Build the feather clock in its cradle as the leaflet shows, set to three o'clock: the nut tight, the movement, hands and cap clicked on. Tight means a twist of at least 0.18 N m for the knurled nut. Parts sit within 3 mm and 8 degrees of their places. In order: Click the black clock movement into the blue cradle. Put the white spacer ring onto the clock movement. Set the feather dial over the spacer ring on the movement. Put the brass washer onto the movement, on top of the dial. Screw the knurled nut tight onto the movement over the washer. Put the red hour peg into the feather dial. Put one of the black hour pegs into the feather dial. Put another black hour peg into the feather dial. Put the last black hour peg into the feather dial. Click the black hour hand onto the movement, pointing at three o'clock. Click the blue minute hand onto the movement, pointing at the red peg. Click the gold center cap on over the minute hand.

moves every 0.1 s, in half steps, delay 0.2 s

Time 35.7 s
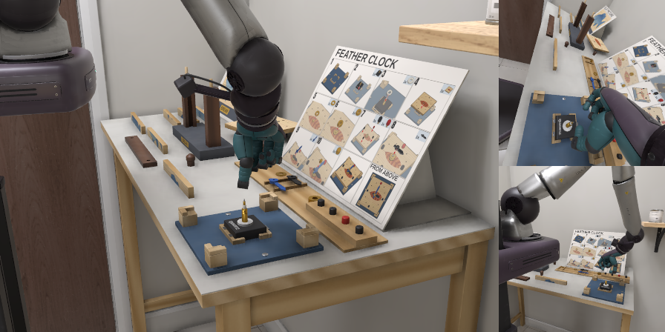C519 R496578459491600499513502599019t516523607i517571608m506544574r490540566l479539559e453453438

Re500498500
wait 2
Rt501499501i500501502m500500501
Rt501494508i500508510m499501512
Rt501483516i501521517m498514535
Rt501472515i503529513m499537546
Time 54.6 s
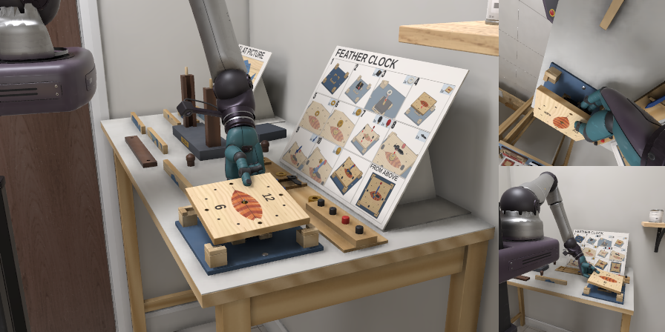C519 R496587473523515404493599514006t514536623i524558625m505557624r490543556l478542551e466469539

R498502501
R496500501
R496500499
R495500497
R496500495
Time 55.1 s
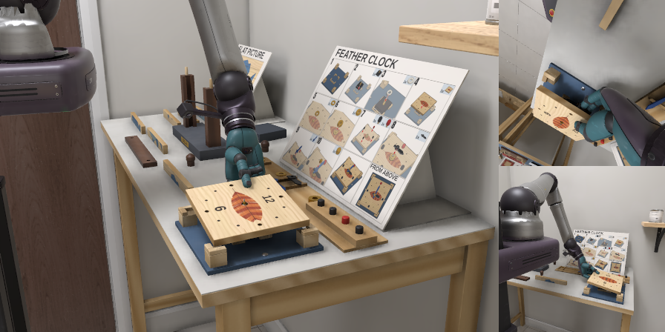C519 R496587473523515404493599514006t514536623i524558625m505557625r490543556l478542551e466469539

R498502494499500498500
R501502496
R499504498
R500506500
R498506499
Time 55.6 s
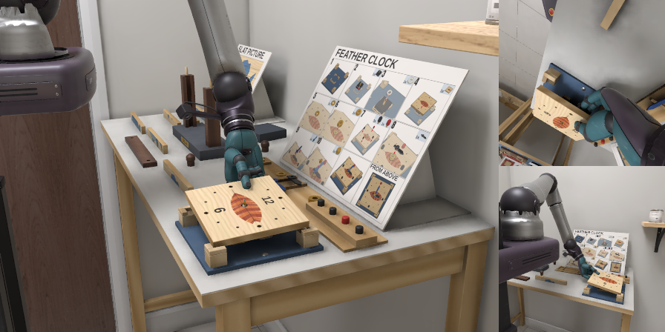C519 R496588473523515404493599514006t514536623i524558625m505557625r490543556l478542551e466470540

R498506499
hold
R499502498t502525490i498489496
hold
hold
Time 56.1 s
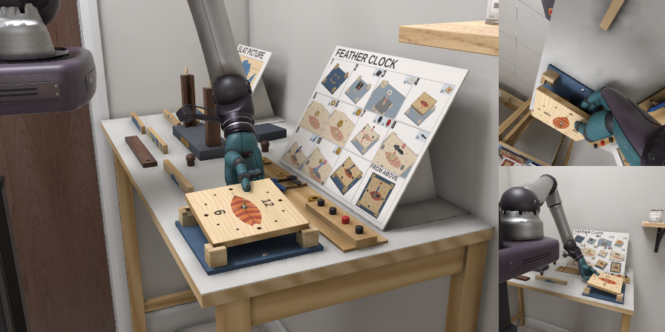C519 R496589473523515404493599513006t514536624i523558625m505557625r490543556l478542551e466471541

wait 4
R499500496
hold
hold
R497500497504498501500t502522490i498490496m500490496
R498502499509498502500t502520491i499491496m500491496
R498502499515498502500t502519493i499492497m500492497
R498504499522500504500t502518493
R498504499526502505500t502517494
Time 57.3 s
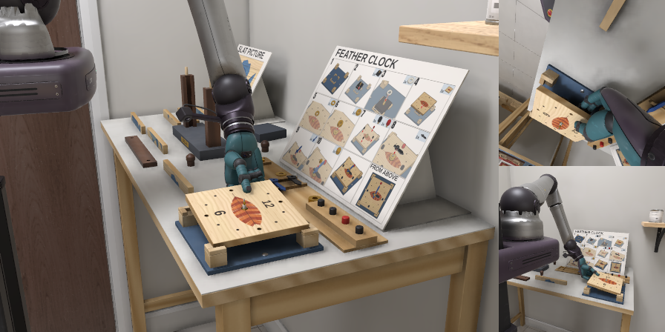C519 R496590473524519405493598517007t515536624i524558625m506558625r490543556l478542551e467470539

R499506498528502504500i499492497
R499506498526504505500t502516494
R499506498524502503500t502515494i498492497
R499504496522502504500
R495504497520502503500t502514495
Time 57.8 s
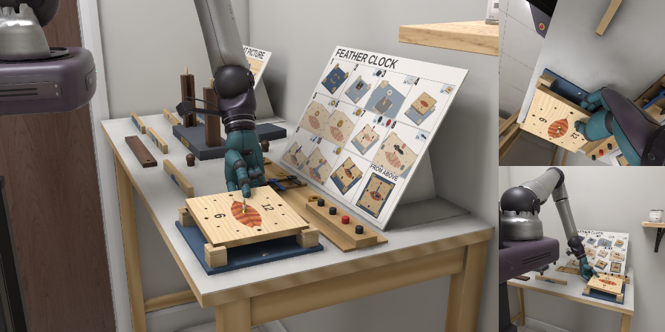C519 R496592473521537410490593535007t515537623i524559625m506559626r490543556l478542551e471463527

R498502499518502503500
R499502498518502503500
R499502498516502504500
R498502499515502502500m500489494
R498504501515502502500
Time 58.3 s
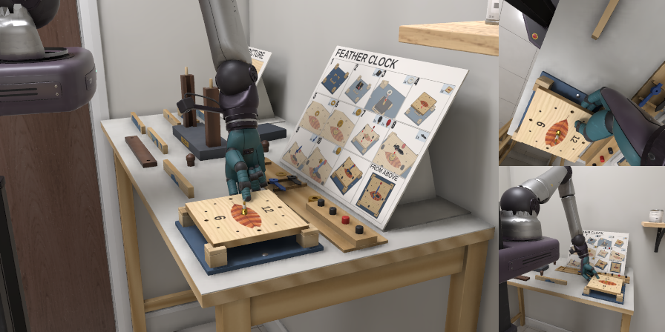C519 R496593473519548415488588547008t514537623i524560625m506559627r490543556l478542551e473458517

R498504501515500502500
R498502501511500503500
hold
hold
hold
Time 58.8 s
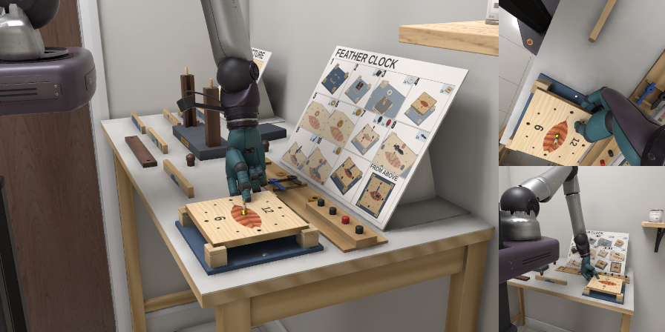C519 R496593474519555418488584553009t514535623i524560625m507559626r490543556l478542551e474456510

Rt502512497i499493498m499492496
R499502498t501504499i500498499m499497499
R499502496t500499500i500501500m500501500
Rt500497500i500503500m500503500
Rt500496500i500505500m501505500
Rt500494500i500506500m500509499r500498505l501498503
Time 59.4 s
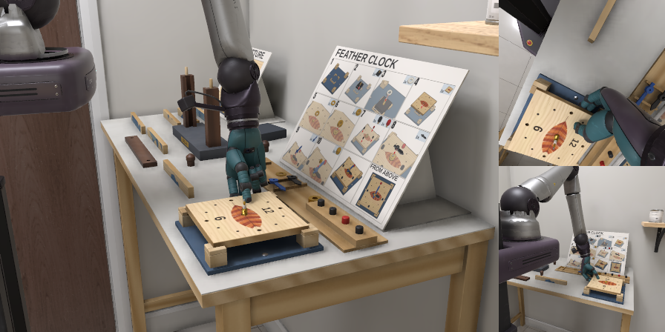C519 R496594474519555419487583554014t514532624i524562625m507561627r490543556l478542551e474456509

Rt501493500i500504500m500506499l501497505
Rt501497500i500501500m499506499r500498510l501497505
R499502502r500499509l501499505
R495502520502500501500m499505501r500500508
R493502540504500501500r500501507l500500503
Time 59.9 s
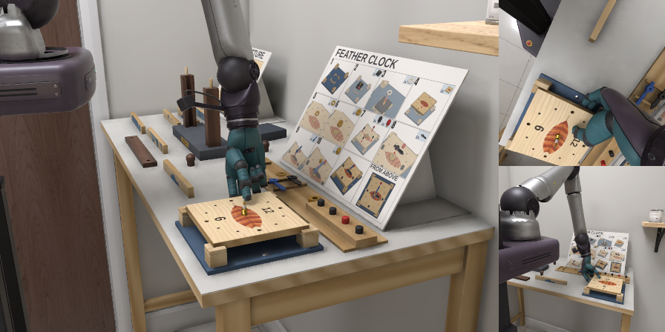C519 R495593473518556419488583555025t515526624i524567625m506565624r491538564l479539557e474456508

R490500557509500502500m500505502r499502506
R486492558511500503500m500506502r500501501
R487468548521500506500m501507502r500500498
R490440530527500507500m501500500
R496418507533500507500m500497499r500500498
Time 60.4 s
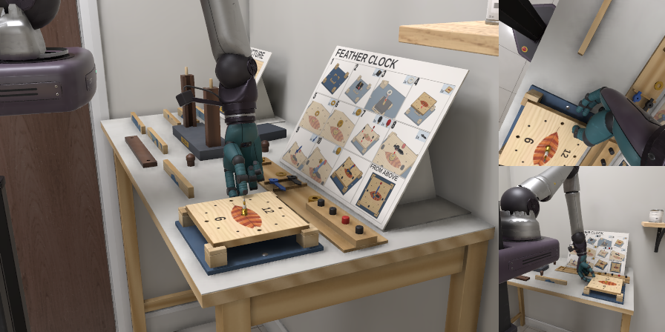C519 R493592484518562424486578561027t515526624i524567625m506570626r490540569l478539559e472452505

R500410492533500507500
R502424485527500507500m500498500r500501499
R502444487518500505500
R500470494511500503500
hold
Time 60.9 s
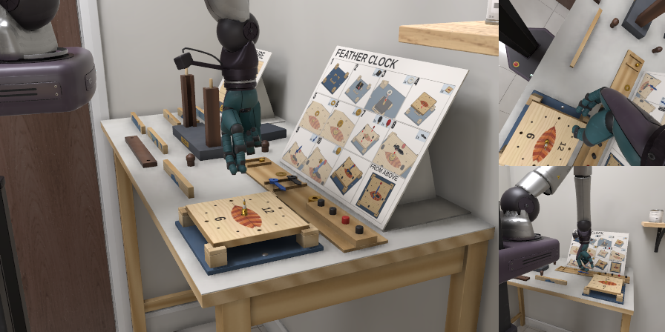C519 R493577484514577438483563575025t515526624i524567625m506567625r490540567l478539559e462440477

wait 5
R498500501
hold
hold
R498500499
hold
hold
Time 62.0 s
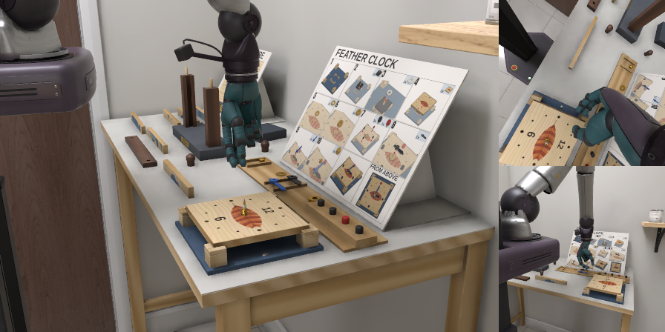C519 R493576484514579440482561577025t515526624i524567625m506567625r490540567l478539559e461439474

Rt500499501i500502501m500499499
Rt500491502i499512502m499491494
Rt500478502i497525502m499481478
Rt500468499i494531499m499480463
Rt500471497i495526496m498488461
Ri495516496m500495474
Rt500492498i496506498m501498490
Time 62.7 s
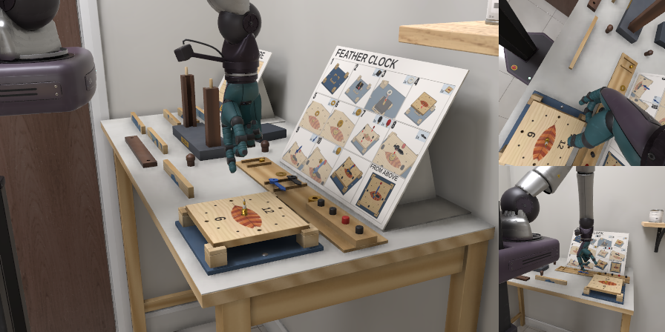C519 R493576484514579440482561577065t515493624i519602625m505544583r490540567l478539559e461439474

Ri497502499m501499494
Ri498500500
R498496501500502500500t500510502i499495502
R501486504506508498500t500516500i499484500
R505472511512516497500t500516497i500487501
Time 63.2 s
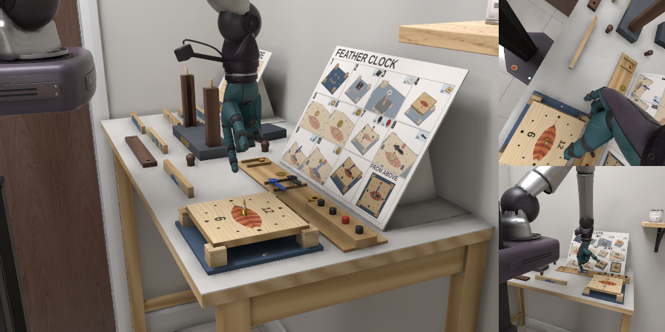C519 R493576484514579440483561577069t515490623i515605624m506543574r490540567l478539559e461439474

R514468525520524496500t500512492i500488494
R520472540526530495500t501512485i501487483
R529486556529534493500t501511486i501488484
R534496567529536493500t501511490i501490489
R537508575529536493500t501508496i501497497
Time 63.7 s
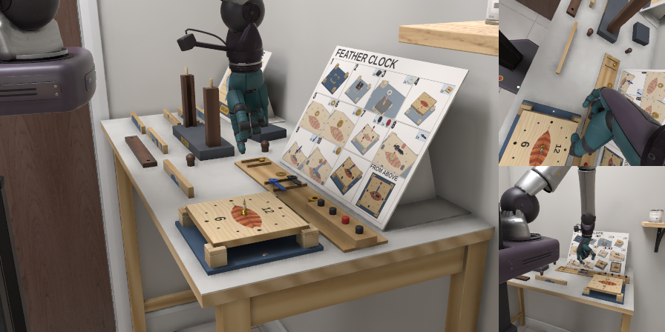C519 R496571491507586450499550586031t516515610i516578611m506543574r490540567l478539559e457438468

R540514580531536493500i500496499
R539522582531536493500t500500499i500499499r500500499
R539528582531536493500t500502499i501496499m500500498r500500498l501501499
R539536582531536493500t499498500i500499500m501500500r500500499l501500500
R538542580531536493500t500502500i501495499m500500499r500500499l500500499
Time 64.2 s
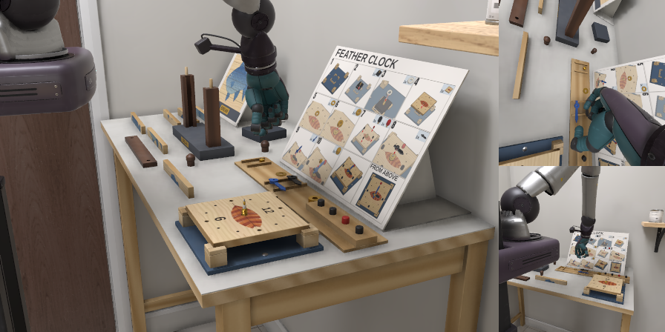C519 R506576511499596471527528592021t517522606i517572607m506543573r490540565l479539559e464444466

R537550577529536492500t500499501i500500501m500500501r500500501l500500501
R533554571529536492500t500504499i500497499m499500500r499500500l500500499
R526558559527534492500t500499500i499501501m500500501r500500501l500500501
R520556546525530493500t501500500
R513550530521524494500i500501501
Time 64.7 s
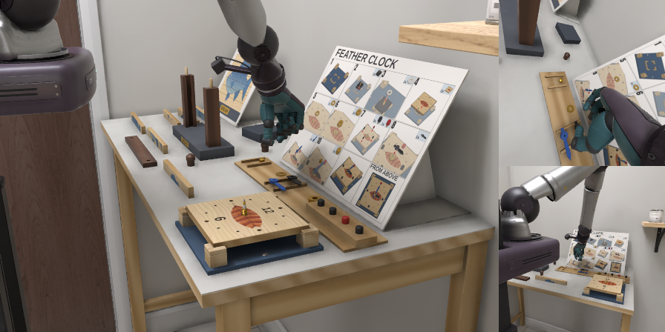C519 R513586526499600490550509586018t516524606i517570607m506543573r490540566l479539559e474458465

R508542519517518495500
R502532508512512497500
R499520504508508498500
R500510500
R498504501
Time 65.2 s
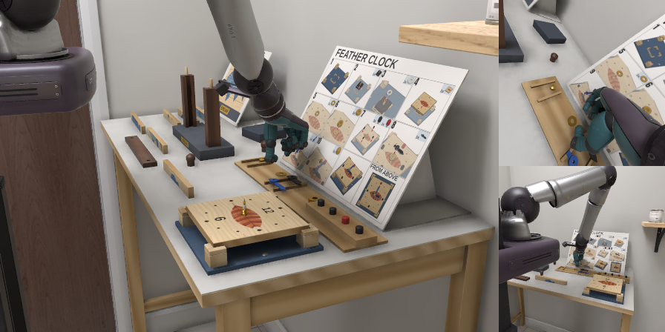C519 R515595531502600502561498579019t517523606i517571608m506543574r490540566l479539560e480471460

hold
R498500499
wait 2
R498516501
R498534501
R498538501
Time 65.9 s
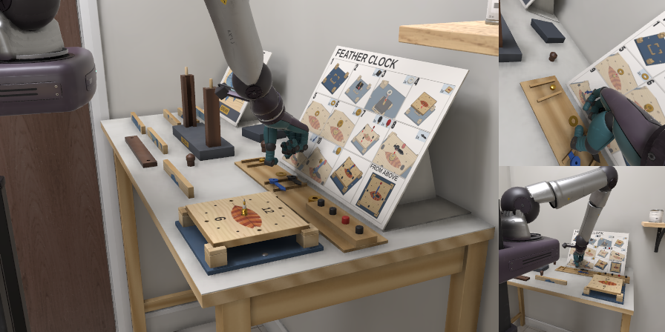C519 R515595531502600503562497579019t517523606i517571608m506543574r490540566l479539560e480472460

R498532501
R498520501
R498514501
R498508501
hold
